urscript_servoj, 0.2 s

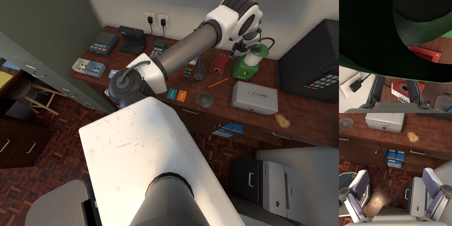R joints 166 63 121 -23 -23 112, 508 -328 321, 46 62 -63, 83 -55 7, 96. L joints 104 9 53 -40 -32 -23, 779 415 127, 35 36 -86, -61 -61 -51, 17. Torso joints 781. Camera 84 48 707, 17 32 -93, 88 -47 0
servoj([2.8901, 1.0937, 2.1126, -0.4027, -0.3973, 1.9469]) # right
rq_move(0) # right
servoj([1.8106, 0.1509, 0.9189, -0.6961, -0.5559, -0.3972]) # left
rq_move(209) # left
set_torso([0.781])

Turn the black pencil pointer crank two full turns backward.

servoj([2.8890, 1.0927, 2.1113, -0.3995, -0.3976, 1.9441]) # right
servoj([1.8898, 0.1268, 1.0882, -0.8030, -0.5038, -0.2478]) # left
rq_move(218) # left
